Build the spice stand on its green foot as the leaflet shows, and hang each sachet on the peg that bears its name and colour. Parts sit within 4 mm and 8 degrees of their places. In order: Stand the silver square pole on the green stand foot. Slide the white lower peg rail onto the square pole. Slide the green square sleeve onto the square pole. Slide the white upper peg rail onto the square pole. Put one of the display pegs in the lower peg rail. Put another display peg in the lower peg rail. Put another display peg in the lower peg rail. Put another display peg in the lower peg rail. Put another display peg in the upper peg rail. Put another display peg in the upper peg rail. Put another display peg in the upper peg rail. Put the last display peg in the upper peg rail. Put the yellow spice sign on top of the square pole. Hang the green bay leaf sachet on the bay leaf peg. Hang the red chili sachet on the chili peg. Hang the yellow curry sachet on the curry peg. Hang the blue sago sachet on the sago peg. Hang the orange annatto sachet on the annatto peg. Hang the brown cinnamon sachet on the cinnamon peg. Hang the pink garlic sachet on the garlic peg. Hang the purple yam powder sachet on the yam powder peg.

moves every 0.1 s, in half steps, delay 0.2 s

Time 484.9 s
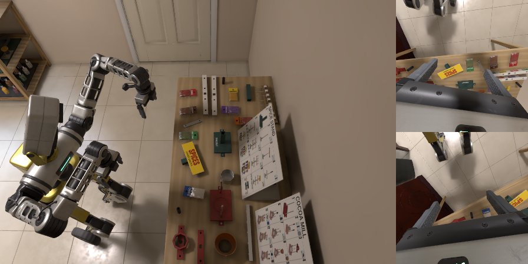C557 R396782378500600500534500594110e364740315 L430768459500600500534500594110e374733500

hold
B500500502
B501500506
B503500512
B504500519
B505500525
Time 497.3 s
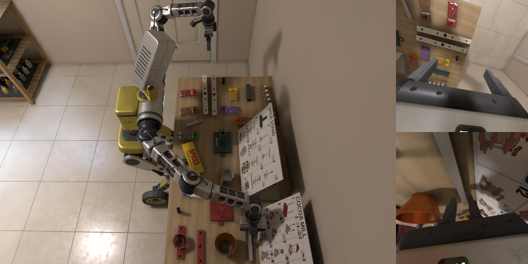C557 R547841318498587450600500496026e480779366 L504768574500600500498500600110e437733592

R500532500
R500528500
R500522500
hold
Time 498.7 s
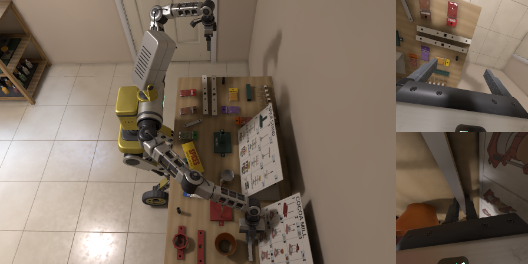C557 R547848318497586450600501496015e482782368 L504768574500600500498500600110e437733592

R497440517507500499500
R491440548516500499500
R486448580524500499500
R482460599531500500500
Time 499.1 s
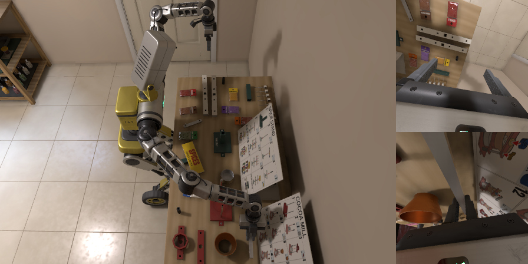C557 R546836324498589455600500496015e477775364 L504768574500600500498500600110e437733592

R480468609537500500500
R482474613540500500500
R480474614540500500500
R479474616538500499500e480488488
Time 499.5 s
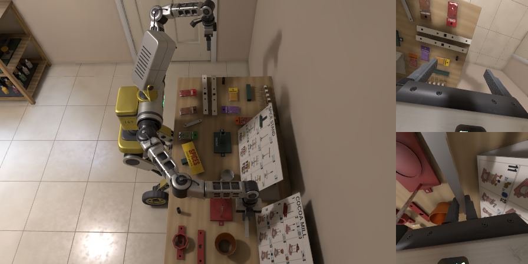C557 R542829347499598479600501496015e470772359 L504768574500600500498500600110e437733592

R479474616538500499500
R479474616540500500500
R479474616540500500500
R479474616538500499500
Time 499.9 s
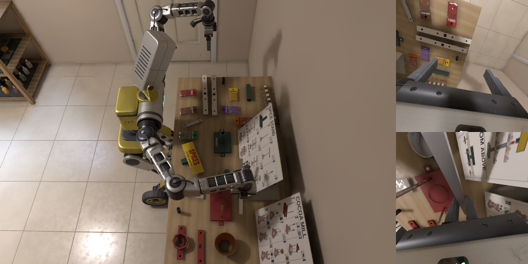C557 R537823372499600507600501497015e466770357 L504768574500600500498500600110e437733592

R479474616538500499500
R480472614540500500500
R482472616541500499500
R479472616541500499500e494502497
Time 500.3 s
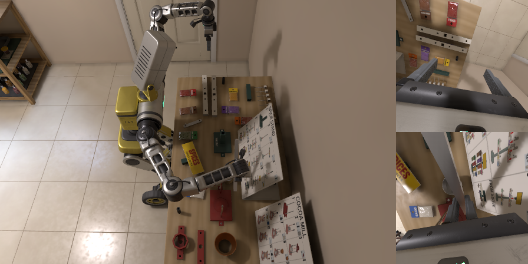C557 R532817397500594534600501498015e464771355 L504768574500600500498500600110e437733592

R480470614538500499500
R480468614538500499500
R480468614541500499500
R482468613541502499500
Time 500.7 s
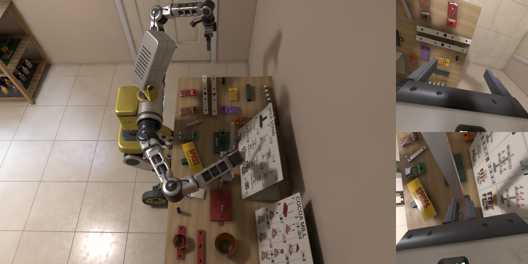C557 R528810422500581559600501498015e464772355 L504768574500600500498500600110e437733592

R483468612538502499500
R483470606535500499500e518504510
R485474593533500499500
R491480568524500499500
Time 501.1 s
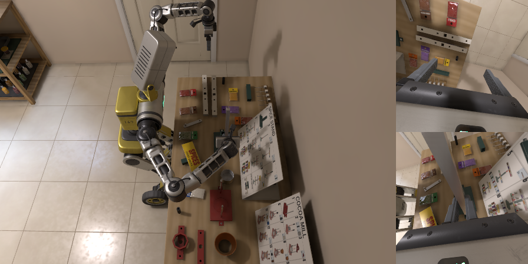C557 R523803446501561579600501498015e467774357 L504768574500600500498500600110e437733592

R495488541516500499500
R500494520
hold
hold
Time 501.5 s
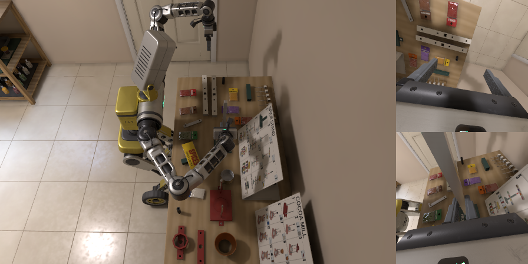C557 R522800456501551586600500498015e470776358 L504768574500600500498500600110e437733592

hold
R500508500
R500518500503500500500
R500522500
R500520500500500500500
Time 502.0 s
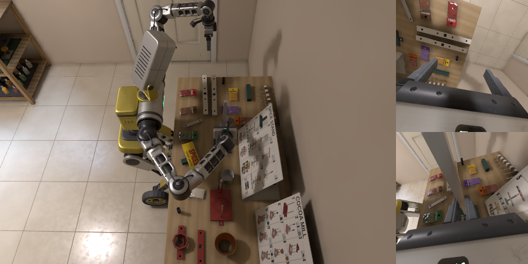C557 R522802457501550586600500498015e470777358 L504768574500600500498500600110e437733592

R500528500
R500538500
R500542500
R500538500
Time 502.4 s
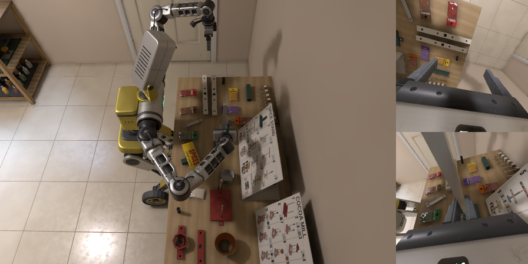C557 R522808457501550587600500498015e470779358 L504768574500600500498500600110e437733592

R500528500
R499520499
R500510500
hold
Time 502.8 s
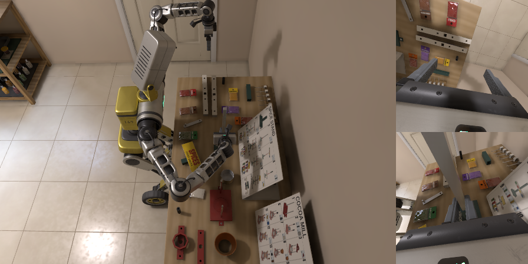C557 R522815457501550587600500498015e470782358 L504768574500600500498500600110e437733592

hold
hold
R499500499500500500511
hold
R500500500
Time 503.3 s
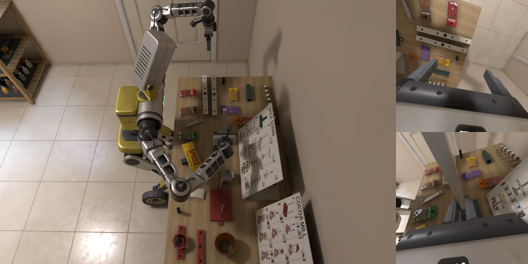C557 R522816457501550587600500498015e470782358 L504768574500600500498500600110e437733592

hold
hold
hold
hold
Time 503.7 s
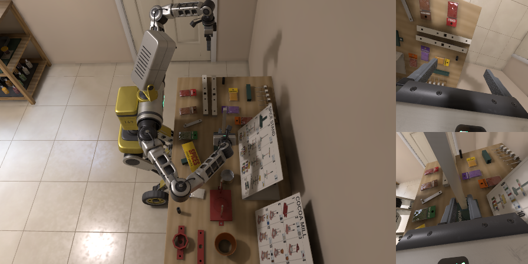C557 R522816456501550587600500498026e470782358 L504768574500600500498500600110e437733592

hold
hold
hold
hold
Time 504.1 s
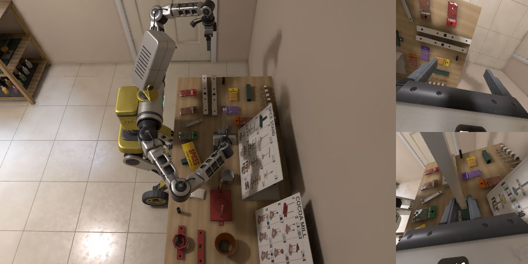C557 R522816456501550587600500498026e470782358 L504768574500600500498500600110e437733592

hold
hold
hold
R500498497 L500500500500500500460
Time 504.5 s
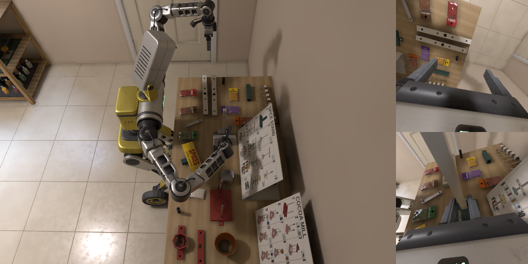C557 R522816456501550587600500498026e470782358 L504768574500600500498500600110e437733592

R500494492 L499506499497504500460
R500488480 L499514496497510500460
R500478460499502499500 L497526491494516500474
R502468439497506497500 L496538487490524498500
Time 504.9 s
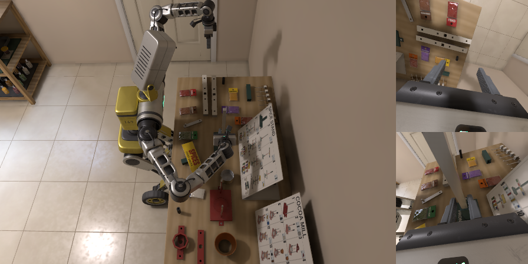C557 R522815455501550587600500498026e468782358 L504769574500600498500502600070e437734593

R504466424490512493500 L495548486489530497500
R509468412486520489500 L495552486489532497500
R514474405485524487500 L495552483486532497500
R517480403485524487500 L495552483486534497500
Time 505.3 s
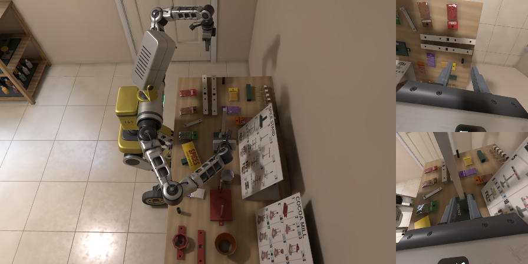C557 R523809441510554584600495491026e457778352 L503778571501600492520508598044e436742598

R520480403483524486500 L496552484487534496500
R520480403483524486500 L496552484489532494500
R520480403483526486500 L493552484487532493500
R518480404483524486500 L493552484487532493500
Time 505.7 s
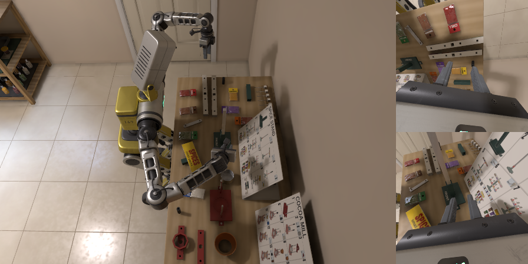C557 R526804419531561573595483474026e443777348 L502790567500598481544517588044e436752602

R515482412485522487500 L495552483487532493500
R514484422487520490500 L496552484487532490500
R511490445490514493500 L495552486487532490500
R506494469493508496500 L496552484487532490500
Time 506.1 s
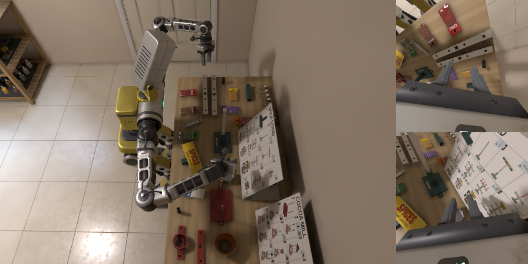C557 R530799398549565558587469460026e434776347 L501801564500596472566521572044e434763605

R503498486 L495550483486532489500
L493550484487530487500
R500500500 L495552486487530487500
R500500500 L496552484487530487500
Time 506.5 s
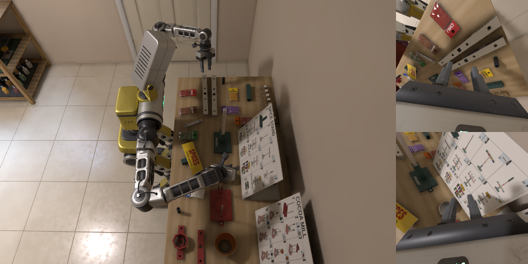C557 R531798392554566552583465457026e433776347 L500813560501593462583521552044e433773607

L496552484487530484500
L495550486487530484500
L496550487487528484500
L496552487487528484500
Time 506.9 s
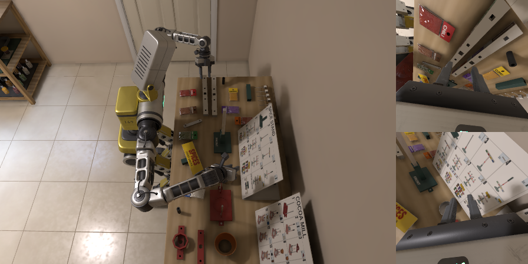C557 R531798392554566552583466457026e433776347 L499824557501588453595515529044e430781607

L497548491487526484500e496512499
L499542496490522484500e499506499
L499530499494516489500
L499518499496510493500
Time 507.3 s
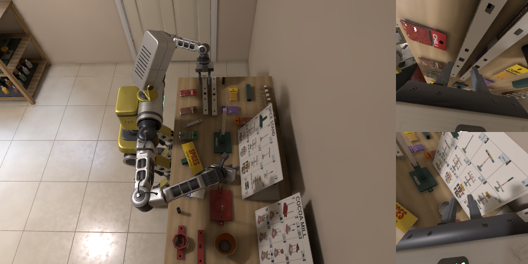C557 R531798392554566552583465457026e433776347 L498835554501583445600505508044e429784607

hold
L500502500
hold
hold
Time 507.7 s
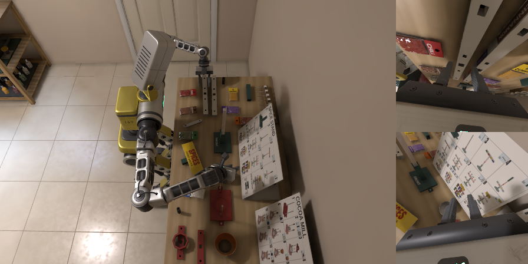C557 R531798392554566552584466457026e433776347 L498839554501582443600500501044e429785607

L503510497
L503522494
L503532497499500499500e528436500
L501536499e534436498
L500534500500500500500e534460495
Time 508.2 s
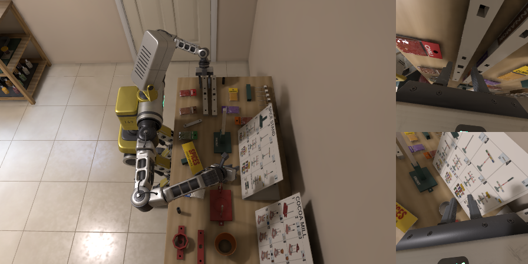C557 R531798392554566552583466457026e433776347 L498842553501582442600500501044e432777607

L501526499e524480496
L501514499e514492497
L500504500500500500500e503500500
hold
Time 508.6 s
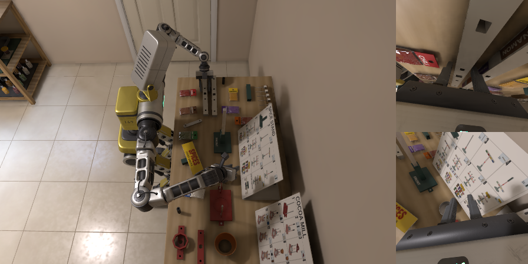C557 R531798392554566552583465457026e433776347 L498849553501582442600500501044e438770606

L501500501500500500460
L500500500500500500460
L500500500500500500467
hold
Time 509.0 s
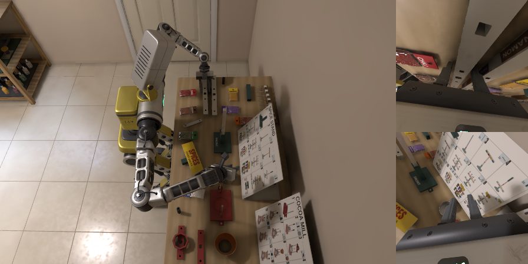C557 R531798392554566553583466457026e433776347 L498849553501582442600500501029e438771606

hold
hold
L500488500
L500472500
L500452497497494500500
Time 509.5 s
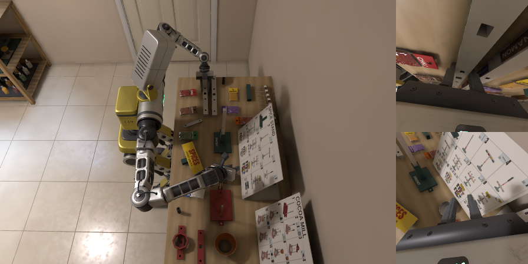C557 R531798392554566552584466457026e433776347 L498849553501582442600500501030e438770606

L501438493493488499500
L506440483487480498500
L509448472480474500500
L513462451477474500500e484524496
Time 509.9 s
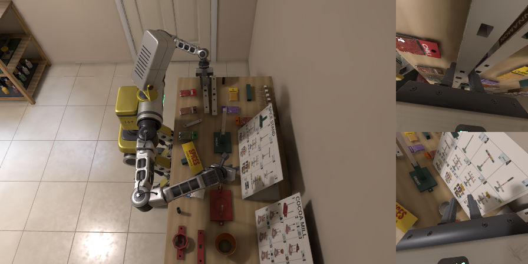C557 R531798392554566553584466457026e433776347 L499838552506580440600499508030e426791606

L519474434473474498500
L522474425470478498500
L522468422467484498500
L522458422465490501500
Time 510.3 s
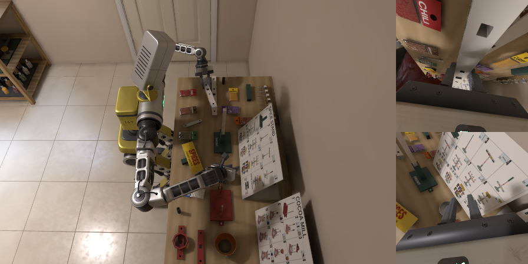C557 R531798392554566552584466457026e433776347 L502830540519567429596502528030e425795605

L522448425463496502500
L521436427466502502500e543550484
L518426424469510502500
L512420424475516500500
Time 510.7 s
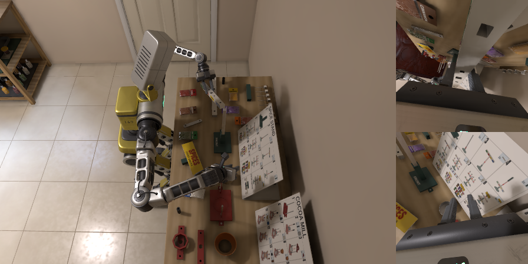C557 R531798392554566552583465457026e433776347 L507820524523548415594511532030e432800603

L507418427480518500500
L501416432487522501500
L498416435494524500500
L495418435501524499500
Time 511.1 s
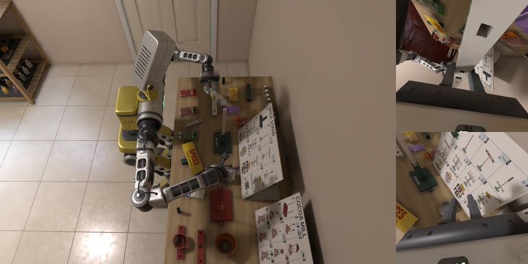C557 R531798392554566552583465457026e433776347 L509802507511532406597517517030e450810596

L492420435507524499500
L489424435514524497500
L488428436520522495500
L494434436526518492500
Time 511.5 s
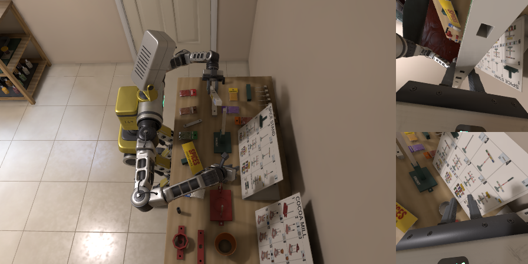C557 R531798392554566552583465457026e433776347 L508785492493536407599516499030e474806584

L499444436528512492500
L509456435531506492500
L521466438533502488500
L523474449531498486500
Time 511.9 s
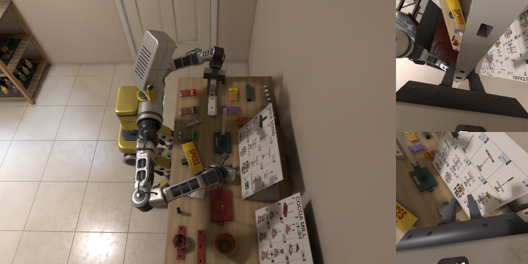C557 R531798392554566552583466457026e433776347 L507772478484555418599513490030e493788568

L520484463531494486500
L519490476528492486500
L517492483524492488500
L517492486514494492500
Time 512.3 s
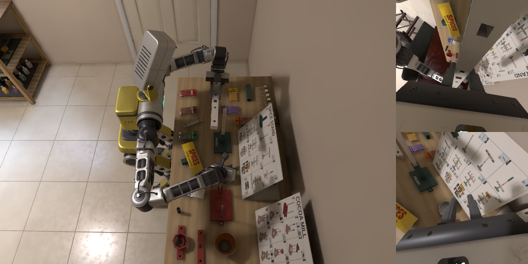C557 R531798392554566552583465457026e433776347 L511767468492576435600505494030e499771555

L514492486507496496500
L509496492
L503498497499500499500
hold
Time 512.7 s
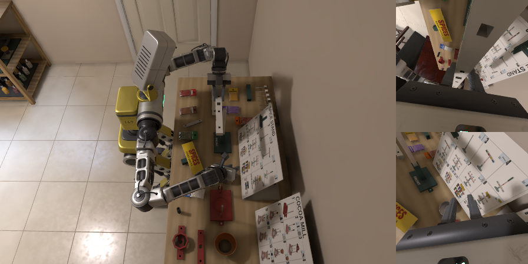C557 R531798392554566552584466457026e433776347 L515766464499582443600500498030e500766550

hold
L511502500
L523508497
L530512496499500501500
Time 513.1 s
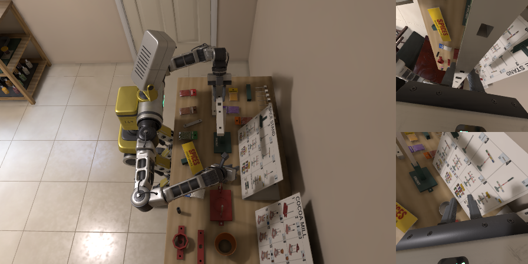C557 R531798392554566553584466457026e433776347 L515765464499582443600500498030e500766550

L528512495e501504496
L518516496e500506503
L506520500499500499500e500512508
L501530501e500520511
